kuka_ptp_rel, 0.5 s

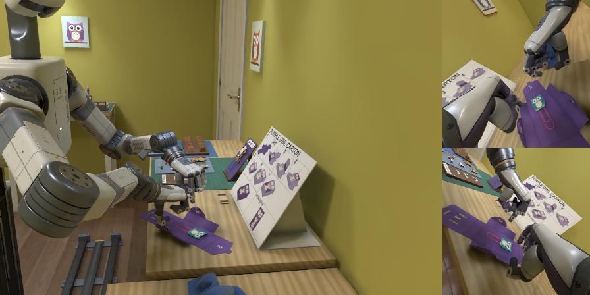R joints 61 60 -97 131 6 -43 69, 437 -111 84, 23 16 -96, 78 56 28, 19, tips 17 23 107, 17 71 108, 6 43 74, -10 40 66, -21 39 60. L joints 29 30 -49 113 40 -49 4, 496 -13 95, 20 -28 -94, -56 75 -35, 0, tips 21 -44 80, 18 -47 124, 6 -44 74, -10 -40 66, -22 -39 60. Torso joints 723. Base. Camera 389 -1114 593, 16 94 -28, 99 -16 3

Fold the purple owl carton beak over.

R: PTP_REL {A1 -0.82, A2 0.85, A3 0.47, A4 0.17, A5 -1.89, A6 1.03, A7 0.86}
R: GRIP(19.7)
L: PTP_REL {A1 2.34, A2 -0.75, A3 -0.31, A4 -1.10, A5 1.84, A6 -2.42, A7 -0.61}
